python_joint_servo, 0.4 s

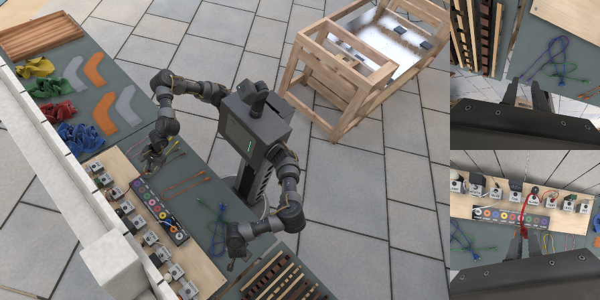R joints 128 12 -114 91 -71 20 -37, 599 -120 372, 30 -1 -95, 39 -91 13, 12. L joints 124 42 -139 91 -80 39 -45, 464 429 242, -33 -6 -94, 17 -99 0, 27. Torso joints 774. Base. Camera 923 640 1745, -41 -38 -83, -77 63 9
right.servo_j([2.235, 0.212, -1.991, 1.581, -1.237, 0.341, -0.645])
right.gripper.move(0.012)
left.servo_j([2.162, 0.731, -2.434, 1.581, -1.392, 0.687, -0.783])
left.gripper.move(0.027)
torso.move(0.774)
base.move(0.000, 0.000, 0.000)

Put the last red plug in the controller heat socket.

right.servo_j([2.104, 0.141, -2.000, 1.561, -1.086, -0.081, -0.395])
right.gripper.move(0.000)
left.servo_j([2.162, 0.730, -2.431, 1.585, -1.391, 0.686, -0.776])
